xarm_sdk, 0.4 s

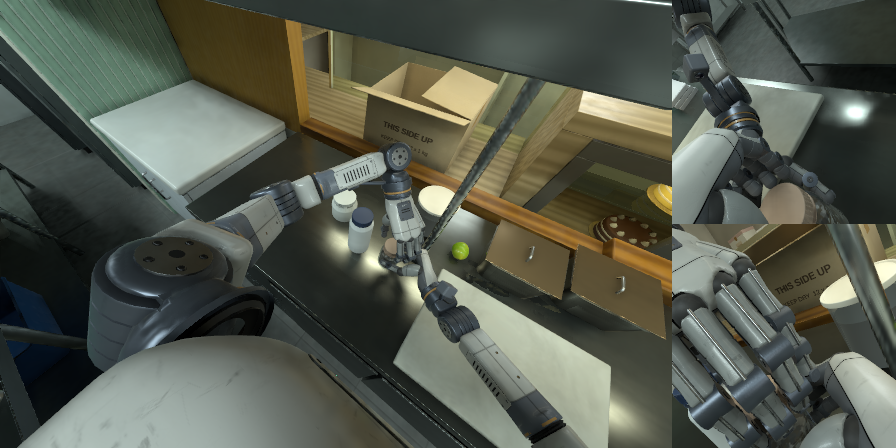R 418 103 105, -8 93 -35, 99 11 7, 46, tips 15 17 124, 20 76 126, 4 78 125, -13 78 122, -28 72 109. L 414 105 151, -1 0 -100, 55 84 -1, 63, tips 15 -8 124, 21 -85 125, 4 -86 125, -13 -86 121, -28 -88 109. Head 37 54. Camera 98 44 649, 46 35 -81, 61 -80 0
right.set_servo_cartesian([417.9, 103.2, 104.9, 169.1, -68.8, 106.5])
right.set_gripper_position(404)
right.move_thumb(14.9, 16.7, 124.4)
right.move_index(20.3, 76.3, 125.5)
right.move_middle(3.6, 78.4, 125.3)
right.move_ring(-12.9, 77.6, 121.8)
right.move_little(-27.7, 72.3, 109.2)
left.set_servo_cartesian([413.8, 105.1, 150.7, -179.6, -0.2, 146.9])
left.set_gripper_position(554)
left.move_thumb(15.4, -8.0, 124.4)
left.move_index(21.2, -85.4, 125.2)
left.move_middle(3.8, -85.6, 125.5)
left.move_ring(-12.7, -85.6, 121.1)
left.move_little(-27.5, -88.0, 109.0)
head.move(37.3, 54.4)

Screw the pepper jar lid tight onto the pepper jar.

right.set_servo_cartesian([417.9, 103.2, 105.3, 169.0, -68.8, 106.5])
right.set_gripper_position(271)
right.move_thumb(16.6, 61.7, 107.4)
right.move_index(20.0, 50.0, 118.4)
right.move_middle(3.9, 63.4, 121.2)
right.move_ring(-12.0, 69.8, 120.5)
right.move_little(-27.6, 72.6, 109.1)
left.set_servo_cartesian([414.1, 100.2, 149.6, -179.9, 0.0, 192.3])
left.set_gripper_position(551)
left.move_thumb(15.5, -7.6, 124.4)
left.move_index(21.2, -85.1, 125.2)
left.move_middle(3.8, -85.4, 125.5)
left.move_ring(-12.9, -86.3, 121.4)
left.move_little(-27.6, -87.5, 108.8)
